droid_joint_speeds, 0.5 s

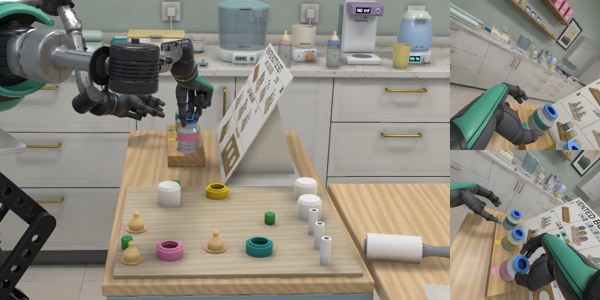R joints 96 71 -97 119 76 -48 24, 476 -190 116, 0 5 -100, 87 50 2, 38, tips 15 20 125, 24 73 126, 6 73 125, -10 41 60, -22 40 54. L joints 108 4 -137 113 -155 92 38, 504 -5 89, 80 -48 -36, -51 -86 -1, 66, tips 15 -6 124, 24 -87 126, 6 -87 125, -10 -40 66, -22 -39 60. Torso joints 313. Base. Camera -542 -1703 642, 57 76 -32, 80 -59 2

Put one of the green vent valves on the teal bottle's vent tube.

[0.06, 0.06, 0.06, 0.02, 0.12, -0.08, -0.08, 0.53, 0.000, -0.004, 0.000, -0.001, 0.005, 0.000, 0.000, 0.005, 0.000, 0.000, 0.000, 0.006, 0.001, -0.003, 0.006, 0.00, 0.00, 0.00, 0.00, 0.00, 0.00, 0.00, 0.31, 0.000, 0.000, 0.000, 0.000, 0.000, 0.000, 0.000, 0.000, 0.000, 0.000, 0.000, 0.000, 0.000, 0.000, 0.000, 0.000, 0.000, 0.000, 0.000]
